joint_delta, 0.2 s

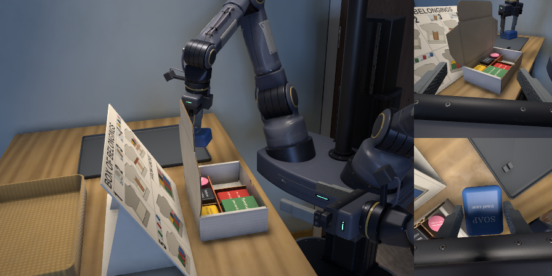R joints -23 7 -13 109 -30 70 -98, 386 -250 146, 3 -16 -99, -88 -47 5, 62. L joints 34 40 13 79 51 93 49, 509 220 173, 3 -100 -7, -99 -2 -13, 110. Torso joints 388. Base. Camera 1075 589 586, -61 -69 -40, -74 67 -4

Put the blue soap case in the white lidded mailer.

R447513552535481466511490 B500500500
